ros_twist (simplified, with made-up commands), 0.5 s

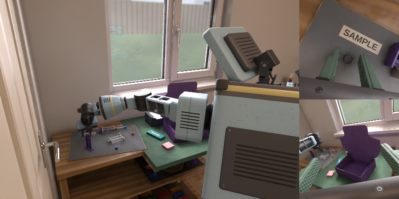R 395 -65 1179, 28 96 -7, 96 -28 -4, 110. L 196 875 838, 31 34 -89, 75 -67 0, 35. Base. Camera -729 179 1484, 89 29 -36, 31 -95 1

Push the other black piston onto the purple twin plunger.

right_twist: {linear: {x: 0.000, y: 0.000, z: 0.000}, angular: {x: 0.00, y: 0.00, z: 0.00}}
right_gripper: {position: 0.110}
left_twist: {linear: {x: 0.000, y: 0.000, z: -0.023}, angular: {x: 0.00, y: 0.00, z: 0.00}}
left_gripper: {position: 0.035}
cmd_vel: {linear: {x: 0.000, y: 0.000}, angular: {z: 0.000}}
